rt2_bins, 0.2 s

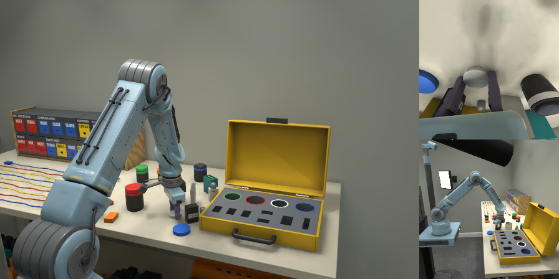R 567 42 15, 0 0 -100, 71 70 0, 42. Base. Camera -336 -465 544, 89 37 -27, 38 -93 -2

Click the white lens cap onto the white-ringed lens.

0 128 128 135 128 128 128 137 128 128 128
